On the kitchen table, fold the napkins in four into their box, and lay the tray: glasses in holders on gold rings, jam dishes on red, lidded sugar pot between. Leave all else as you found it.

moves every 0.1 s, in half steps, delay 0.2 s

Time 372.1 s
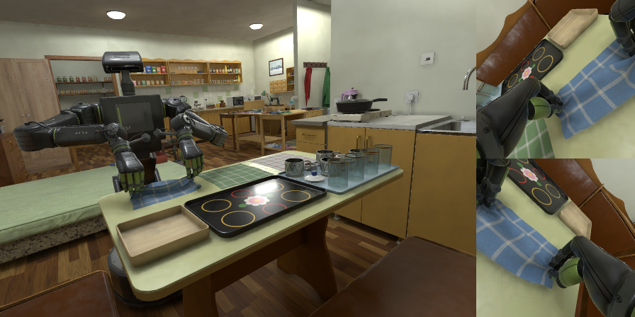C513 R407573459500600499566500425000t515532624i521547624m505547626r487547621l473549609e314521473 L449570485500600500454500589000t515456625i523447627m503452626r488454622l472451610e470546572

R506510492 L506518489
R505506493 L506514492
R502504496 L503508495
R502504499 L500504497
L500502500
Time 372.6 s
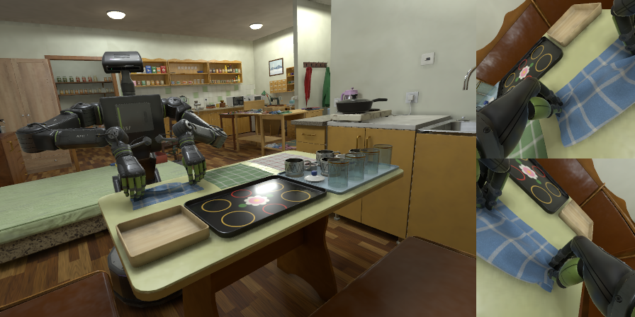C513 R409576457500600499566499425000t515532624i521547624m505547625r487547621l473549609e315522473 L450575482500600499453501588000t515456625i523447627m503452626r488454622l472451610e469548572

hold
hold
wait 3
Rt501513497i500495498m499498498r500502500l499503500 L500498500
Rt500507499i500504500m499506499r500508500l499506500
Rt500503500i500512501m500511500l499514501 L502498499t504466483i496522490m502508495r500497500l500498500
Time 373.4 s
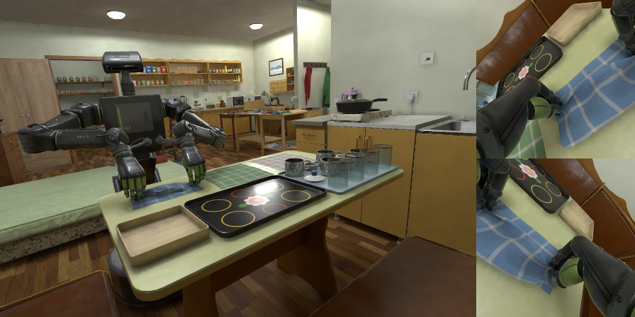C513 R409577457500600499566499425000t515532624i521547624m505547626r487547621l473549609e316523473 L451576481500600499453501588000t515456625i523447627m503452626r488454622l472451610e469548572

R500498500t500500501i500513501m500512500r500508500l500509500 L502498499t501485494i498510496m501501498r500495500l500495500
Rt500496501i500511500m500510500r500509500l501506499 L502498499t500507499i498493500m500490500r500491500l499486501
Rt500495501i500507500m500507500r500509500l501506499 L500498497t499504499i498501498m499496499r500495500l500495500
Rt500495500r500507500l500506500 Lt499513499i498494498m500488500r500492500l500492500
R498500501t500495500i500504500m500504500r500506500l500507500 L502498499t499509499i499497498m500493500l501498499
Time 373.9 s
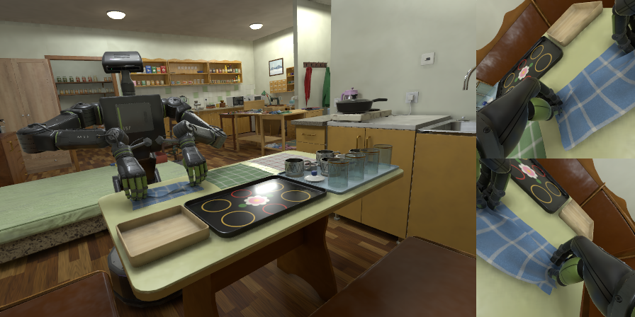C513 R409577456500600499566499425015t515532625i521563625m504563625r487561621l473562609e316523473 L451576480500600499453501588000t515459624i522443626m504446625r488446622l472441610e469548571

Rt500496500i500503500m500503500l500505500 L502498499t500510500i499491499m500490500r500492500l501494499
R500500500t500495500i500504500m500505500r500505500l500505500 L502498499i500494500r500493500l500494500
Rt500496500i500504500r500504500l500504500 L500498497i500496501m500497500
Rt500495500i500505500m500505500r500505500l500505500 Lt500503500i501497501m500498500r500495500l500495500
Rt500496500i500504500m500504500r500504500l500504500 L502498499
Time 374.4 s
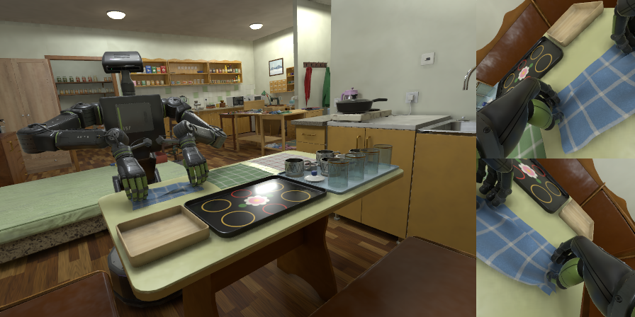C513 R409577456500600499566499425027t515526625i521568625m504568625r487568621l472570609e316523473 L452576480500600499453501588021t515471624i521436625m504435625r488436622l472434609e468548571

Rt500495500i500505500m500505500r500505500l500505500 L502500499t500503500i500497500m500497500r500496500l500496500
R500498500t500495500i500504500m500504500r500504500l500504500
Rt500495500i500505500m500504500r500504500l500505500 L500498497t500504500i500496500m500496500r500497500l500497500
Rt500495500i500504500m500504500r500504500l500504500
Rt500495500i500504500m500505500r500505500l500505500 L502498499t500504500i500496500m500496500r500496500l500496500
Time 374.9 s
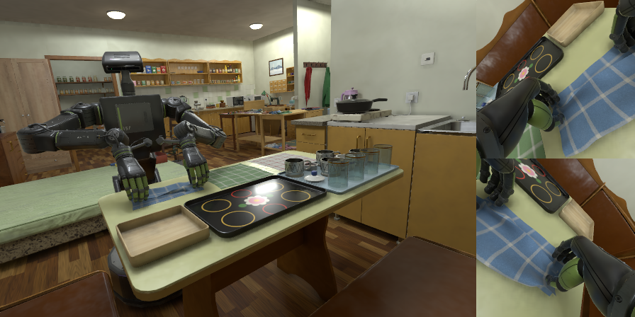C513 R409577456500600499566499425040t515519625i521575625m504575625r487575621l472577609e316523473 L452576479500600499453501588028t515474624i521432625m504432625r488431622l472429610e468548570

R498500501t500495500i500504500m500504500r500505500l500504500 L502498499r500497500l500497500
Rt500495500i500505500m500504500r500505500l500504500 L502498499t500504500i500497500m500497500r500496500l500496500
R500500500t500496500i500505500m500504500r500504500l500503500 L502498499
Rt500496500i500504500m500505500r500504500l500504500 L502498499t500503500i500498500m500498500r500498500l500498500
Rm500503500 L502498499
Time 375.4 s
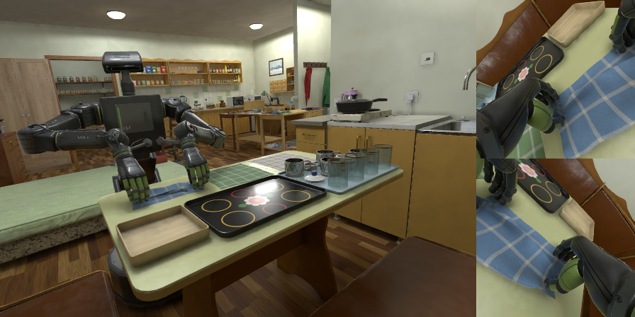C513 R409577456500600499566499425054t515512625i521582625m504581625r487583621l472584609e316523473 L452576478500600499453501588038t515480624i521427625m504427625r488426622l472424609e468548570

Li500499500m500499500r500499500l500499500
Ri500501500
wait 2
Rt500501500i500499500m500499500r500499500l500499500
Rt500504500i500496500m500496500r500496500l500496500 L500494503
Rt501505500i500497500m500499500r500494500l500494500 L500490503
R501498502i500495500m500496500 L501488502
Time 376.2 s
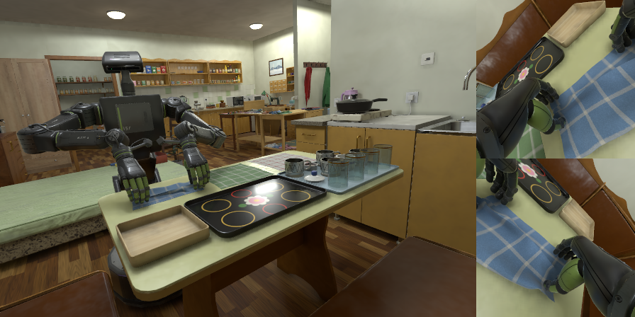C513 R409577456500600499566499425059t515510625i521584625m504584625r487584621l472586609e316523473 L453576478500600499453501588042t514482624i521425625m504425625r488424622l472422609e468548570

Rt500501500i500499500m500499500r500495500l500495500 L500488503
Rt500506500i500496500m500497500r500495500l500496500 L500488503
Rt500504500i500495500m500495500r500497500 L500488503
R500496500t500504500m500495500r500496500l500496500 L501488502
Rt500504500i500495500m500495500 L501488502
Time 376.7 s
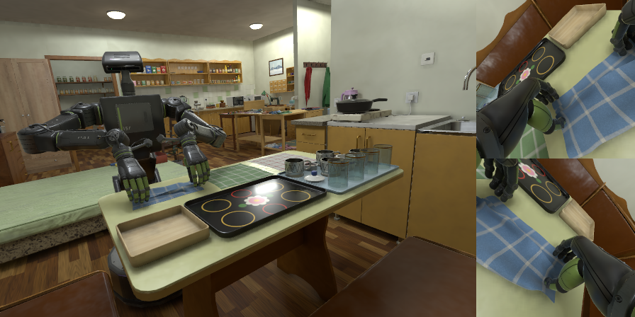C513 R410577456500600499566499425047t515517625i521578625m504579625r487576621l472578609e316523473 L453574478500600499453501588042t514482624i521425625m504425625r488424622l472422609e468547569

Rt500504500i500495500m500495500r500495500l500495500 L500490503
R501498502t500504500i500495500m500495500r500496500 L500490503
Rt500505500i500495500m500495500r500495500l501495500 L500488503
Rt500505500i500495500m500495500r500496500 L500488503
Rt500505500i500495500m500495500r500495500l500495500 L500488503
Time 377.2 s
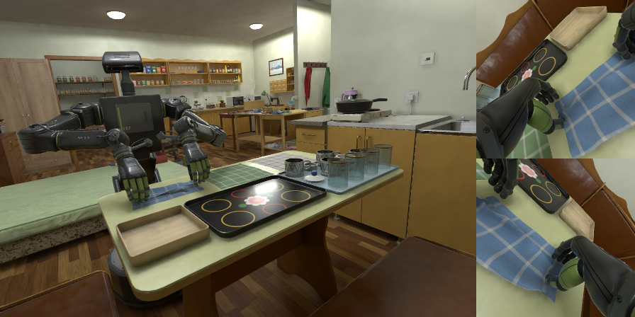C513 R410577456500600499566499425033t515522625i521570625m504571625r487570621l472572609e317523473 L453571478500600499453501588042t514482624i521425625m504425625r488424622l472422609e469546569

Rt500505500i500496500m500495500r500496500 L500488503
R500498500t500503499i500499500m500499500r500495500l500495500 L500488503
Rt500509498i500496499m500498499r500495500l500495500 L500488503
R501498502t500504500i500495500m500495500r500495500l500495500 L500488503
Ri500496500 L500488503
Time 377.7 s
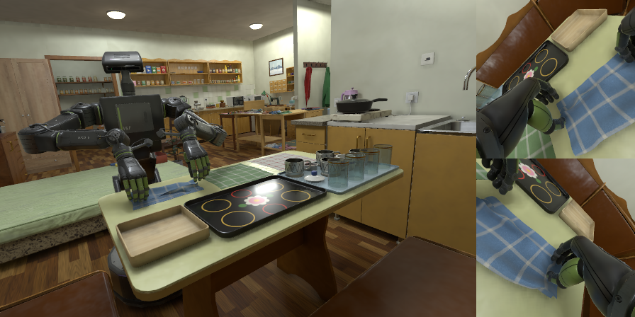C513 R410577455500600499566499425022t516528624i521565625m504566625r487564621l472566609e317523473 L454569479500600499453501588042t514482624i521425625m504425625r488424622l472422609e469545569

Rt500501501i500497501m500496501r500495500l500495500 L500488503
Rt500504500i500496500m500495500 L498488501
R500496500t500505500i500495500m500494500r500495500l500494500 L498490501
Rt500505500i500494500m500494500r500495500l501494500 L500492503
Rt500504500i500495500m500494500r500495500l501494500 L500492503
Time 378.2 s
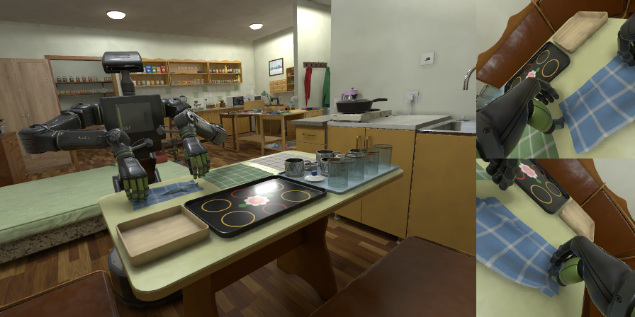C513 R410577456500600499566499425009t515534624i521559625m504559626r487557621l472558609e317523473 L454566479500600499453501588042t514482624i521425625m504425625r488424622l472422609e470544568

Rt500505500i500494500m500494500r500495500l500494500
Rt499505500i500494499m500494499r500495500l500495500
Rt499505500i500494498m500494499r500496500
Rt500506500
Rt500507499
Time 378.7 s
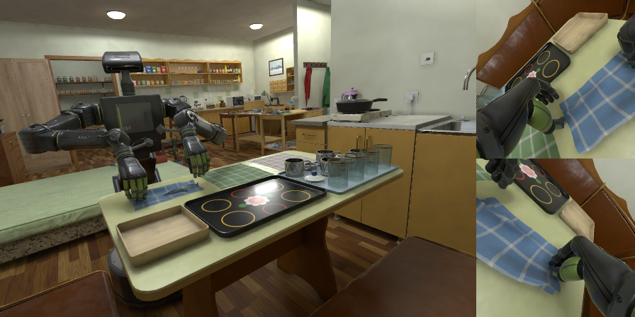C513 R411577455500600499566499425000t515540625i521550625m504549626r487548622l472549610e317523473 L454565479500600499453501588042t514482624i521425625m504425625r488424622l472422609e470543568

Rt500508497
Rt501514495i499494498m501496498
Rt502519492i498490496m501494497
Ri498489496
hold
hold
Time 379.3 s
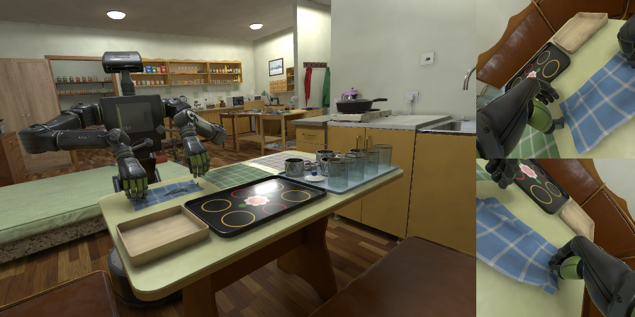C513 R410577455500600499566499425000t515545624i521552626m504547625r487547622l472549609e317523473 L454565479500600499453501588042t514482624i521425625m504425625r488424622l472422609e470543568

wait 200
R500496503 L498498504t501499500i500501500m500501500r500501500l500501500
R500492503t502513495i499490496m500497498 L495498507t501496500i500502500r500503500l500503500
R500484503t501508496i500493497m500500498r500502500l500503500 L492498512t500497500i500503500m500503500
R498480501t501500499i500499499m500505500r500506500l499506500 L489498518t500495500m500501500r500505500l500505500
R497476503499498498500t500492500i500506499m500511500r500510500l500510500 L487500519i500504500m500504500
R498476504t500493501i500504500m500508501l500507500 L486500520i500502500m500501500r500504500l500504500e505500509
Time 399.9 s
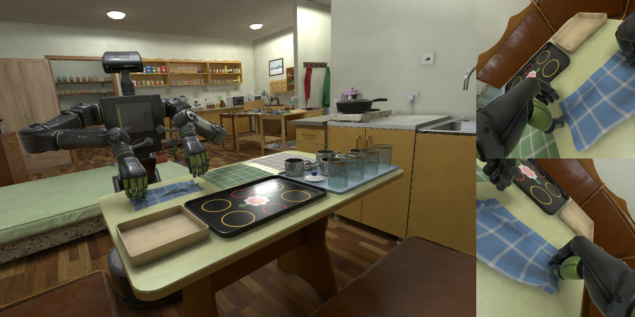C513 R411575456500600499566499425000t515544624i521552626m504548625r487548622l472550609e317522473 L453565481500600499453501588037t515479624i521427625m504427625r488427622l472425609e470544569

R495480507499498498500t500491501i500507500m500509501r500508500l501506500 L486500523500498497500t501492498i500505499m500503499
R494484511t500494500i500506500r500506500l500506500 L484500524t500499500i500501500m500501500
R490490516499498498500t500494500i500507500m500506500r500506500l500507500 L481504527499500498500t500494499i500504499m500502500r500501500
R487494519499498498500i500504500 L480504528497500500500t499502501i500499501m500499501
R486498520499498498500t500495500i500505500m500505500r500505500l500506500 L480506531497500500500t500494499i500503500m500501500
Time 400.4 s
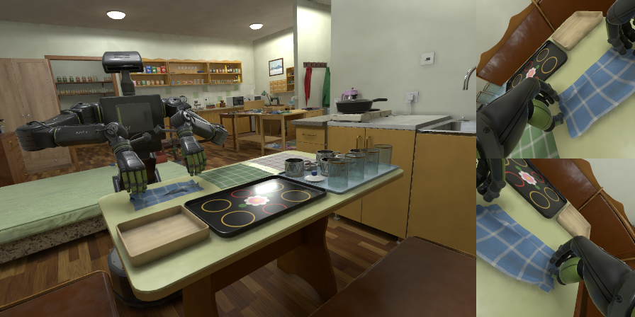C513 R410571457501600498567498426010t515534625i521559625m504560626r487560621l473560609e315520473 L449566486501600499452501588026t516472623i521432625m504430625r488431622l472430609e471545571

R489498521499498498500t500495500i500504500m500505500r500504500l500505500 L480506531t500501500i500499500
R489500521499498498500t500494500i500505500m500505500r500505500l500505500 L481506530499500498500t501494499i500504499m500503499
R489500521499496498500t500495500i500504500m500504500r500504500l500504500e484498500 L480506528t500504501i500499500m500502500
R489504518i500503500m500503500r500503500l500503500e487500501 L484510524499500498500
R492508512499498498500l500502500e493502501 L489514518
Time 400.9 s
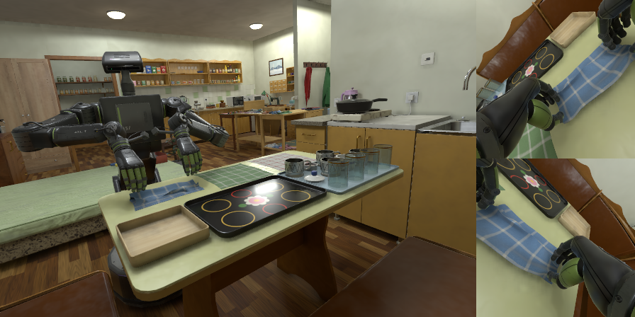C513 R406571462503600497569496428027t515526624i521568625m504568626r487568621l472570609e311521473 L444568494502600497452504588021t516469623i521434625m504432625r488432622l472430609e471549577

R495516507 L494520511
R498518501 L497522505
R498520501 L497522503
R498518501 L497520503
R498514501 L497514503
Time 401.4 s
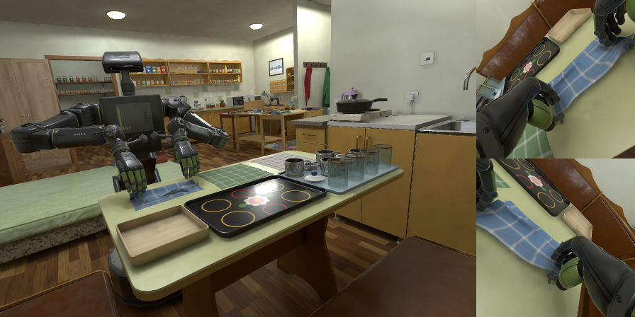C513 R405574464504600496570495429031t514524624i521570625m504570626r487570622l472572609e310522474 L442573497503600496452505588026t515473624i521433625m504432625r488432622l472430609e471551580

R501508502 L500508503
hold
hold
R498498501
hold
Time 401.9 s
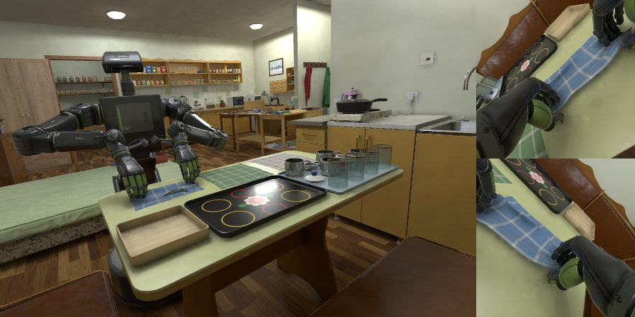C513 R405578464504600497570495429031t514524624i521570625m504570626r487570622l472573609e310524474 L441576497503600496452505588026t515473624i521433625m504432625r488432622l472430609e470552581

hold
R498504501 L500504500
R498508501 L500508500
R498510501 L498508501
R498508501 L498506501
Rt501500500 L498506501
Rt501499500
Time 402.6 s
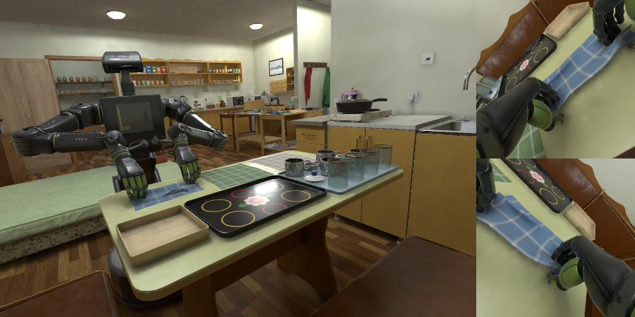C513 R405579464504600496570495429031t514524624i521570625m504570626r487570621l472573609e310525474 L441578497503600496452505588026t515473624i521433625m504432625r488432622l472430609e470553582

hold
R500506500 Lt500502501
L500504500
Rt502499501
L500504503
L500504503
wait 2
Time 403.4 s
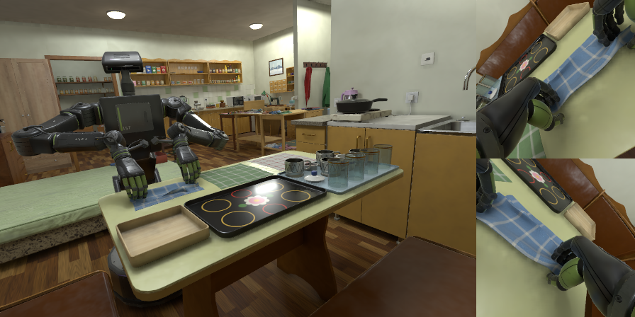C513 R405579464504600497570495429032t515523624i521570625m504570626r487570621l472573609e310525474 L441578497502600496452505588026t515473624i521433625m504432625r488432622l472430609e470553582

hold
R500504503501500502500
R500504503503500503500 Lt501502500
Rt502499500
R500504503
Lt501502501
hold
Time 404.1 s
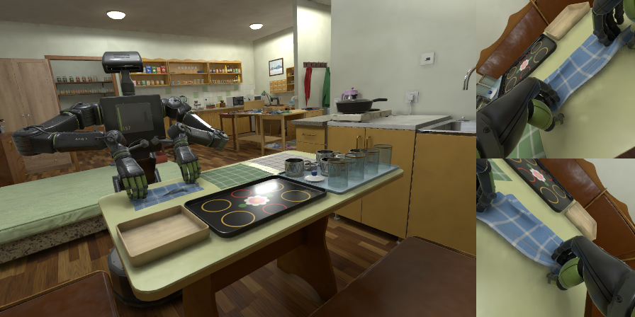C513 R405579464502600498570497429031t515523624i521570625m504570626r487570621l472573609e310524474 L441578497502600496452505588026t515474625i521433625m504432625r488432622l472430609e470553582

R500504503
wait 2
Rt501504500i500495500m500494500r500495500l500495500 Lt500495500i500504500m500504500r500505500l500505500
Rt500505500
Ri500495500m500494500r500495500l500495500 Lt500494500i500504500m500505500r500505500l500506500
Rt501505500i500495500m500494500r500495500l500494500 L500504500t500494499i500504500m500505500r500505500l501506500
Rt501506500i500495500m500494500r500495500l500494500 Lt500493499i500504500m500505500r500505500l501506500
Rt501506500i500495500m500494500r500495500l500494500 Lt500493499i500504500m500505500r500505500l500506500
Rt501507500i500495500m500494500r500495500l500494500 L501502502t500495500i500504500m500505500r500505500l500506500
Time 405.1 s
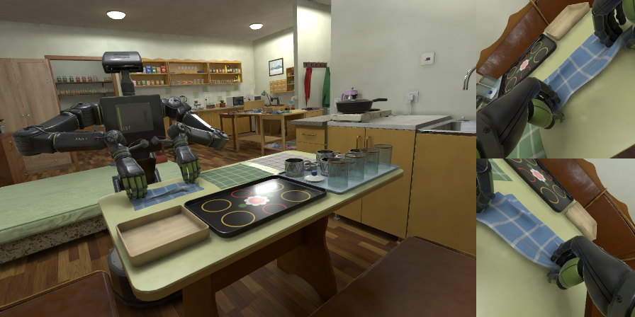C513 R405579464502600498570497429021t514526625i521563626m504562626r487563622l472565609e311524474 L441578497502600496452504588016t515470625i521438625m504439625r488439622l472438610e470553582

Rt501508500i500495500m500494500r500495500l501494500 Lt500495500i500504500m500505500r500505500l500506500
Rt501509499i500494500m500494499r500495500l501494500 Lt500495500i500504500m500505500r500505500l500506500
Rt501510499i500494500m500494499r500495500l500494500 L500502500t500494500i500504500m500505500r500506500l500506500
Rt500509499i500494500m500494500r500495500l500494500 Lt500494500i500505500m500505500r500506500l500505500
Rt500507499i500494499m500495500r500495500l500495500 Lt500493500i500505500m500505500r500505500
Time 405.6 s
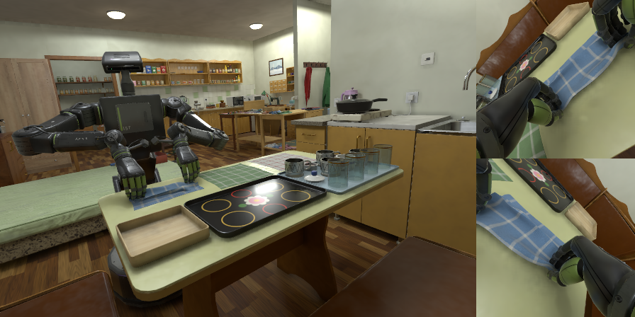C513 R405579464502600498570497429006t515533625i521555626m504552625r487555622l473555610e311524474 L441578497502600496452505588003t515463625i521444625m504447625r488447622l472447610e470553582

Rt500509499i499494498r500494500 L500504500t500492499i500505500m500505500
Rt500508498i499496499 Lt500492499i500505499
Rt501515495i499493497m501495497 Lt501492498i500503499m501503499
Rt502522493i499489496m501493497 Lt502486495i499507497m501504497
Rt502523492i499488496 Lt502477492i498511496m501507497
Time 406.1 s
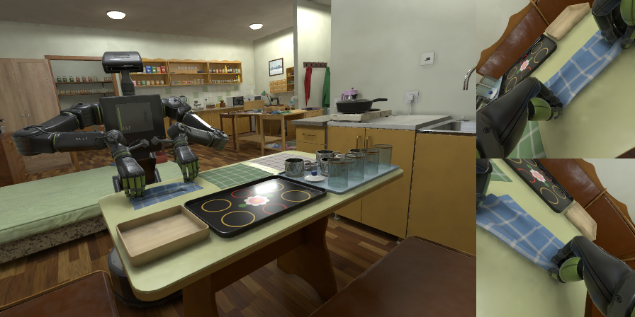C513 R405578464503600498570497429000t515535626i521551626m503549626r487547622l472549610e311524474 L441578497503600496452505588000t514459626i521449626m504451626r488453622l472451610e470553581

Rm501493497 L500504503t503477492i499512496
hold
R496506501 Li499513495
hold
Rm500493496
